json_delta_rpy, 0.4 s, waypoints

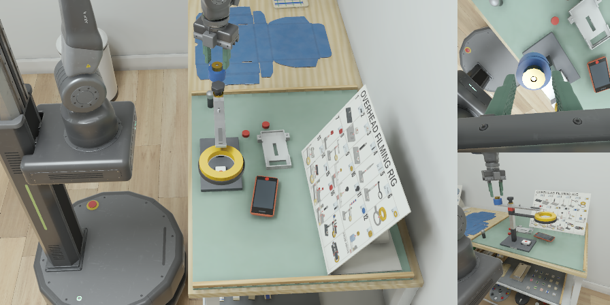R 424 62 312, 0 0 -100, 86 -50 0, 45. Base. Camera 411 -1125 1285, 2 66 -75, 100 -4 -1

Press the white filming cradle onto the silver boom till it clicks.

{"arm": {"position": {"x": 57.6, "y": -22.4, "z": 13.1}, "rotation": {"roll": 0.0, "pitch": 0.0, "yaw": 4.9}, "grip": 0.86}, "base": {"forward": 0.1, "left": -0.1, "turn_left": 0.0}}
